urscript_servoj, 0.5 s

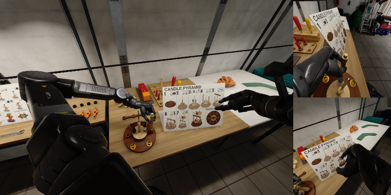R joints 73 22 -50 114 52 -85 89, 461 47 334, 0 64 -77, 100 -1 0, 21, tips 15 21 124, 15 72 126, 6 44 75, -10 40 66, -21 39 59. L joints 38 98 -64 121 142 -26 -18, 326 286 144, -15 -66 -73, -98 22 0, 5, tips 16 -33 124, 16 -61 125, 7 -45 62, -10 -44 55, -22 -42 50. Torso joints 340. Base. Head 44 39. Camera 59 62 603, 55 54 -64, 70 -72 -1
servoj([1.2675, 0.3856, -0.8767, 1.9856, 0.9137, -1.4751, 1.5501]) # right
rq_move(198) # right
set_thumb([0.015, 0.021, 0.124]) # right
set_index([0.015, 0.072, 0.126]) # right
set_middle([0.006, 0.044, 0.075]) # right
set_ring([-0.010, 0.040, 0.066]) # right
set_little([-0.021, 0.039, 0.059]) # right
servoj([0.6686, 1.7157, -1.1112, 2.1124, 2.4845, -0.4615, -0.3199]) # left
rq_move(243) # left
set_thumb([0.016, -0.033, 0.124]) # left
set_index([0.016, -0.061, 0.125]) # left
set_middle([0.007, -0.045, 0.062]) # left
set_ring([-0.010, -0.044, 0.055]) # left
set_little([-0.022, -0.042, 0.050]) # left
set_torso([0.340])
set_base([0.000, 0.000, 0.0000])
set_head([0.7686, 0.6805])

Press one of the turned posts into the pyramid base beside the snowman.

rq_move(197) # right
set_middle([0.006, 0.044, 0.074]) # right
set_ring([-0.009, 0.040, 0.066]) # right
servoj([0.6714, 1.7147, -1.1243, 2.1026, 2.5020, -0.4634, -0.3458]) # left
rq_move(255) # left
set_thumb([0.018, -0.047, 0.120]) # left
set_index([0.018, -0.047, 0.120]) # left
set_ring([-0.010, -0.043, 0.056]) # left
set_little([-0.022, -0.041, 0.051]) # left
set_base([0.000, 0.000, 0.0002])
